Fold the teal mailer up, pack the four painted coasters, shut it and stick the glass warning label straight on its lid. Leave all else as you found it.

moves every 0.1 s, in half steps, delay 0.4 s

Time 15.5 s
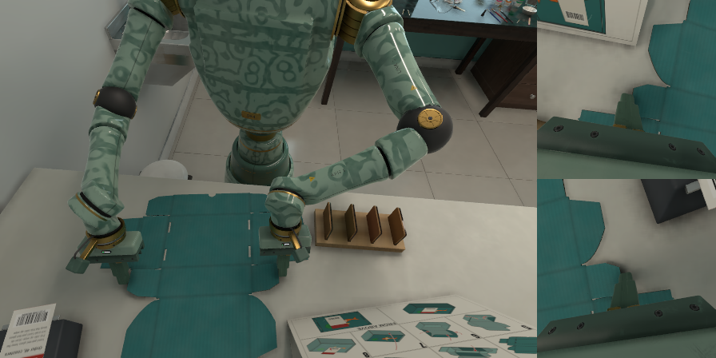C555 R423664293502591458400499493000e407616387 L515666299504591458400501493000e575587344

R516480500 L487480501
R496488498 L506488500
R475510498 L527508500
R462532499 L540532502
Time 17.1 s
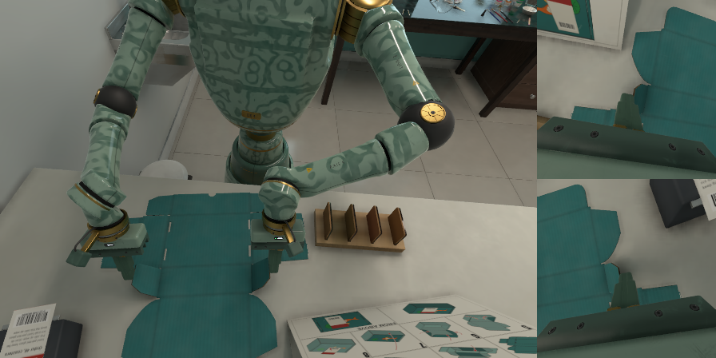C555 R430656293508590458400505491000e408615386 L507658299497590457400495496000e573584343

R548540506503490479500 L450538501499510523500
R542544508502494485500 L457544503499508517500
R528534507501496492500 L474536504
R510520505 L490520504
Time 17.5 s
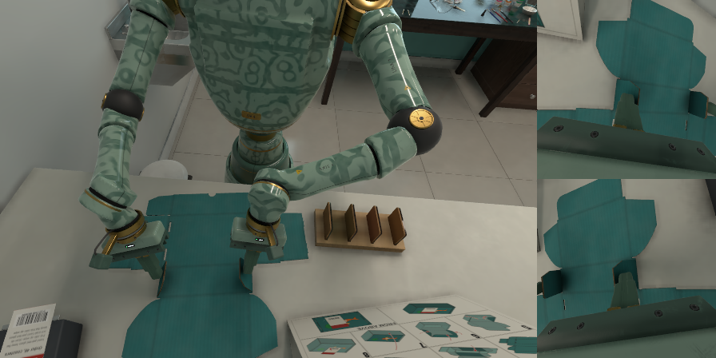C555 R445657294528588461404523483000e412617386 L493659297478588457403478504000e569588343

hold
hold
hold
hold
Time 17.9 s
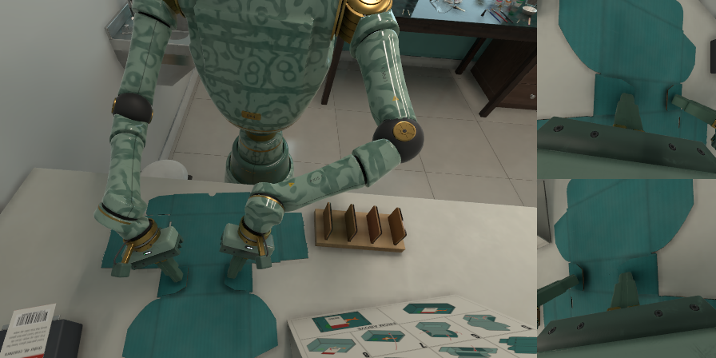C555 R454665295540584464408534478000e417620386 L484667297466584459406467509000e566596345

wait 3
R501504504 L500500503
R498474507 L501470507
R493438517 L506436516
R481412539500502503500 L515412541e539448492
R469412565500504506500 L526412571500498494500
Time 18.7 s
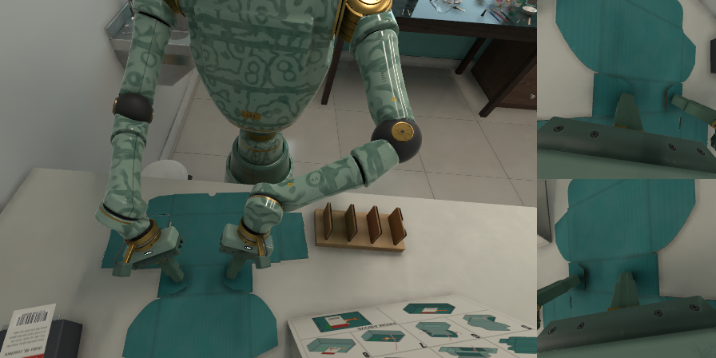C555 R454666295540584463409534478000e417620386 L484667297466584458406466510000e566596345

R454430586499506511500 L538432592501494486500
R440452598500508518500 L548454602501492480500
R430474602501510523500 L556476608503490476500e513466497
R424492602500510524500 L566494610503488473500e500470494
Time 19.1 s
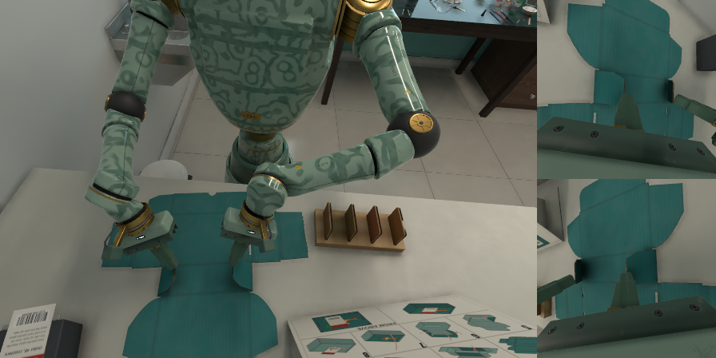C555 R451653301539584463408533479000e411620389 L486654303466584458406466510000e571590344

R418510597501510526500 L573512606502486472500
R415528591501510526500 L573528601503486473500
R420552582500510521500 L570552588501490477500
R429568568499508517500 L562572573501492480500
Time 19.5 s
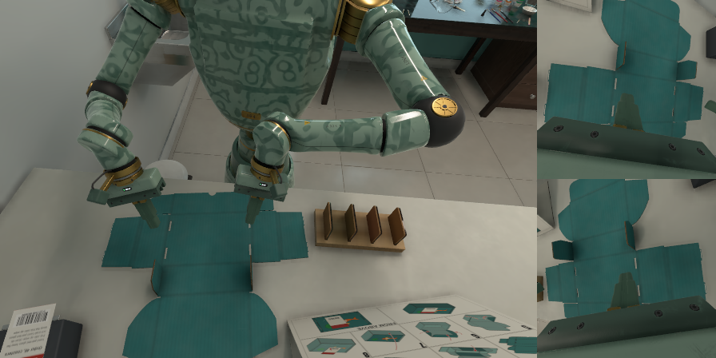C555 R438644321524588459403520485000e395621402 L496645325480588457402480503000e577582344

R453572544501504510500 L541576549
R477564523 L520564525
R494540508 L508540509
R498514504
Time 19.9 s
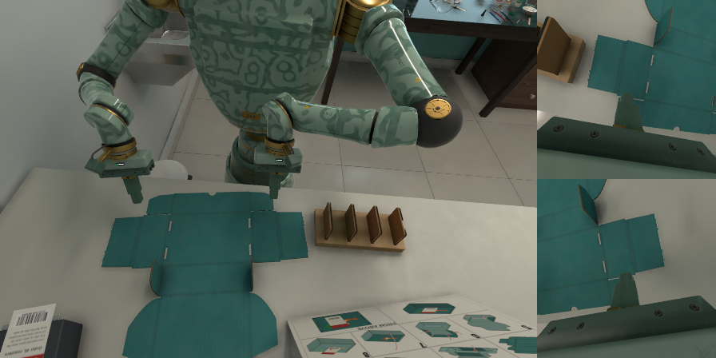C555 R421652339507590457400504492000e382620420 L511653345499590457400496495000e576582343

L501500501
hold
hold
hold
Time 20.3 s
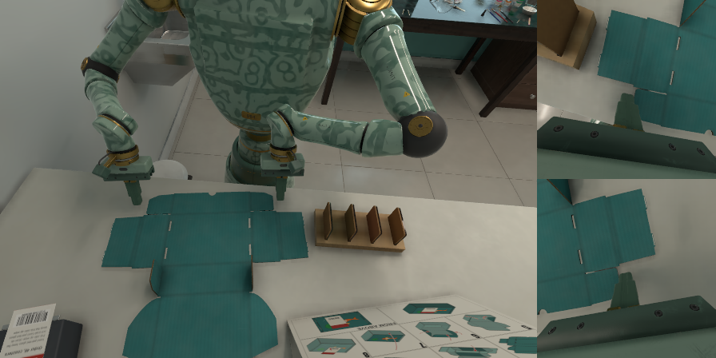C555 R417663343504591458400501493000e380622430 L515664350502591458400500494000e575591345

hold
R507518505 L494518502
R512534508 L490536506
R511530506 L491530505
R507514502 L493514501
R507504502 L493504501
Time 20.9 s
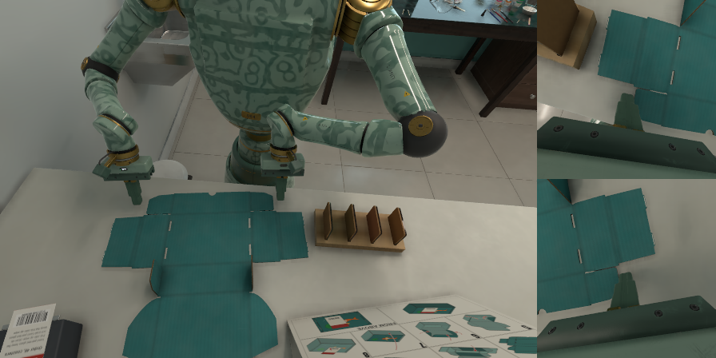C555 R416663343503591458400501493000e380622430 L515664350502591458400500494000e575591345

R510498502 L490500501
R508488501500500500500 L492490499
R508474501 L492476499e493480493
R513466502 L489464499
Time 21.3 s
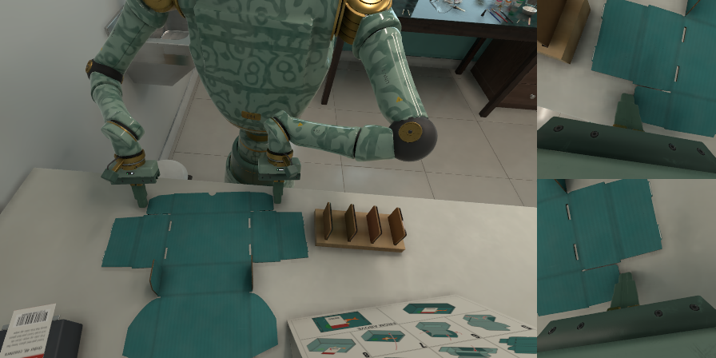C555 R418669344503591458400500493000e382624431 L513670351503591458400500494000e573595346

R517464501 L484462500
R520466501 L480464499
R525466502 L477466499
R528470502 L472468498
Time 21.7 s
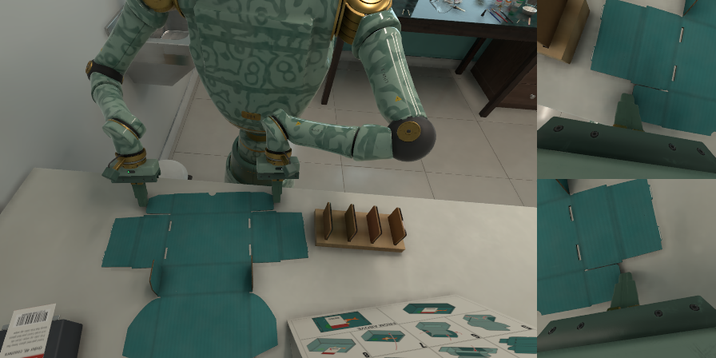C555 R419666344502591458400499494000e382624430 L512668351503591458400501494000e571593345

R528474502 L473472500
R514480501 L486478499
R496488498 L506488500
R475510498 L527510500
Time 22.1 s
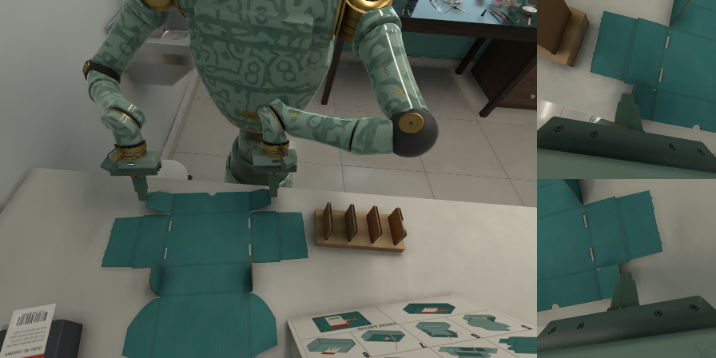C555 R422659345502591458400499494000e382623428 L509660351503591458400501494000e568588343

R462534499 L540534502
R467550499 L534552502
R480550499 L518552503
R503528500 L499528501
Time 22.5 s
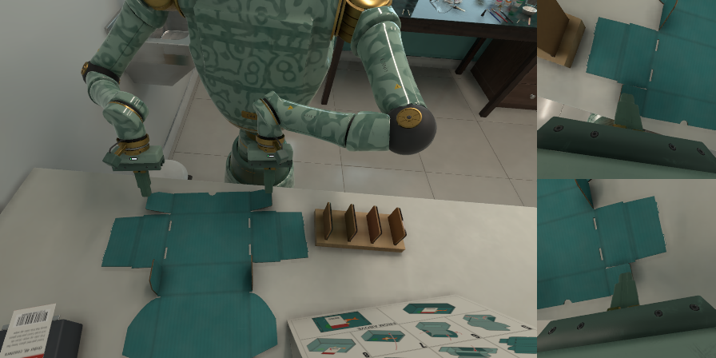C555 R424655345503591458400500493000e382622425 L507656350503591458400500494000e566585342

R521498503 L480496499
R535468504500500497500 L466468498500502503500
R545456503501496492500 L456454499499504508500
R562460504502492485500 L439458498500506516500
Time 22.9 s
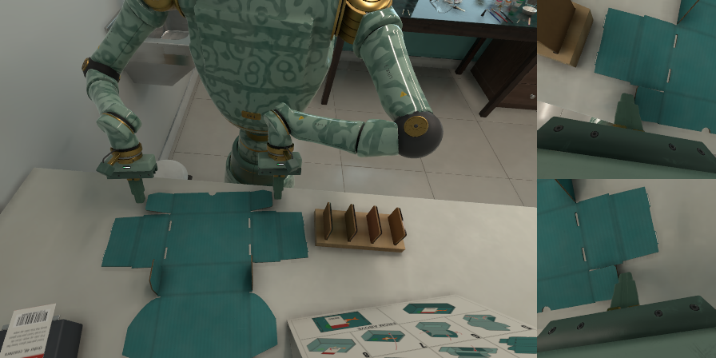C555 R418664344503591458400500493000e381623430 L513665351502591458400500494000e573592345

R573474504503490479500 L428472497500510521500
R574494502503488476500 L427492496499512523500
R569506503502488475500 L432504496498512525500e491520505
R563520505500488473500 L438518496498512528500
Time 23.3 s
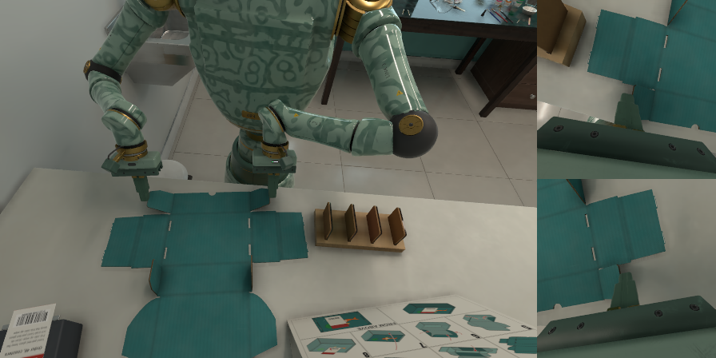C555 R423659345505590457400502493000e382623428 L508660350500590457400498495000e569590343

R556528506502488475500 L446526497497514527500
R549540507503490479500 L452538500499512523500
R542544508501492486500 L457544503499508517500
R525534507501496492500 L474534504
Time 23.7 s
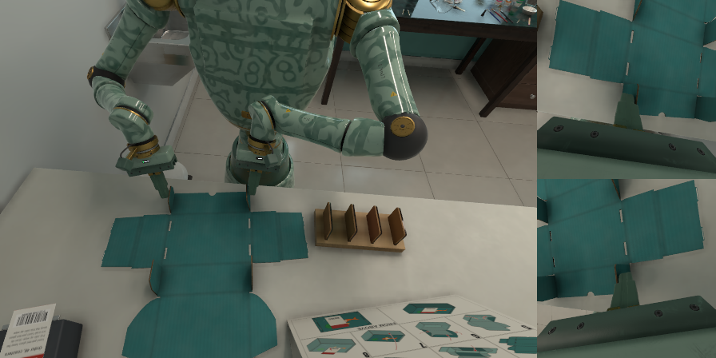C555 R438656345523589460403518485000e385626425 L493658349483589457402482502000e565592343

R510520505 L490520504
hold
R501508501500500500500
hold
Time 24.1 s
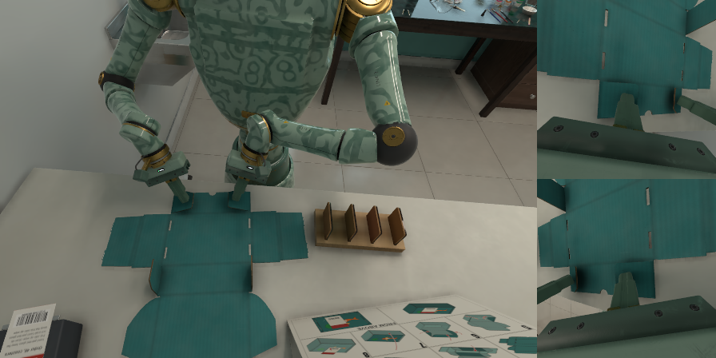C555 R449664346539585463408533479000e390630427 L482666349466585458406467510000e565600346

hold
hold
hold
hold
